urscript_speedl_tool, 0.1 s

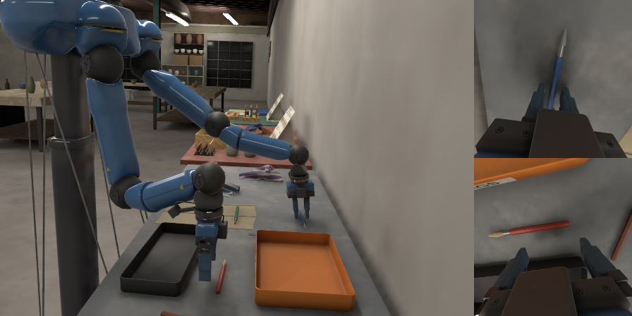R -56 485 925, 0 100 0, -5 0 -100, 94. L 255 523 1406, 12 99 0, -99 12 1, 29. Base. Camera 1342, 1 22 98, 100 -4 0

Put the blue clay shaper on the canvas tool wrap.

speedl(in_tool([0.000, 0.000, 0.000, 0.00, 0.00, 0.00]), a=5) # right
rq_move(0) # right
speedl(in_tool([0.004, -0.003, 0.016, 0.00, 0.00, 0.00]), a=5) # left
rq_move(177) # left
set_base([0.000, 0.000, 0.00])
